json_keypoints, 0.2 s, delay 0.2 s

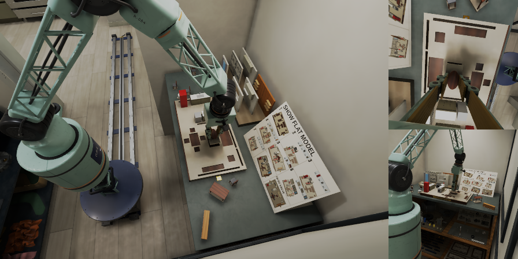R 772 -132 96, 0 12 -99, -100 8 1, 34. Base. Camera 540 -605 949, 14 52 -84, 96 -28 -1
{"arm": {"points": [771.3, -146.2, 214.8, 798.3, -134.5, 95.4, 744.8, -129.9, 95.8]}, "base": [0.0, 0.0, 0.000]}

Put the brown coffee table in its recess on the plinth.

{"arm": {"points": [770.3, -145.8, 193.3, 793.5, -135.2, 74.0, 749.6, -131.4, 73.9]}, "base": [0.0, 0.2, 0.000]}
